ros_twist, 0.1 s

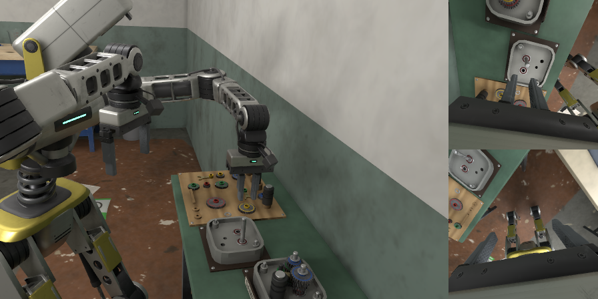R 289 -38 288, 0 0 -100, 0 -100 0, 110. L 509 148 155, 0 -1 -100, -82 -57 0, 24. Base. Camera 719 -609 621, -32 86 -40, 93 37 5

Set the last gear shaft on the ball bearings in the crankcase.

right_twist: {linear: {x: 0.000, y: 0.000, z: 0.000}, angular: {x: 0.00, y: 0.00, z: 0.00}}
right_gripper: {position: 0.110}
left_twist: {linear: {x: -0.071, y: 0.241, z: 0.112}, angular: {x: 0.00, y: 0.00, z: 0.00}}
left_gripper: {position: 0.024}
cmd_vel: {linear: {x: 0.000, y: 0.000}, angular: {z: 0.00}}
